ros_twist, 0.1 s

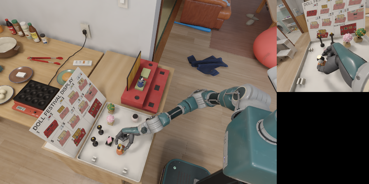R 524 34 70, 20 74 -64, 97 -26 0, 25, tips 15 19 124, 15 74 125, 6 44 74, -10 40 66, -22 39 59. Base. Camera 379 319 1004, 15 -57 -81, -95 -31 5

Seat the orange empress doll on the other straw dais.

twist: {linear: {x: 0.000, y: 0.000, z: 0.000}, angular: {x: 0.00, y: 0.00, z: 0.00}}
gripper: {position: 0.021}
thumb: {thumb_x: -0.001, thumb_y: 0.010, thumb_z: 0.000}
index: {index_x: 0.001, index_y: -0.012, index_z: 0.002}
middle: {middle_x: 0.000, middle_y: 0.000, middle_z: 0.000}
ring: {ring_x: 0.000, ring_y: 0.000, ring_z: 0.000}
little: {little_x: 0.000, little_y: 0.000, little_z: 0.000}
cmd_vel: {linear: {x: 0.000, y: 0.000}, angular: {z: 0.00}}
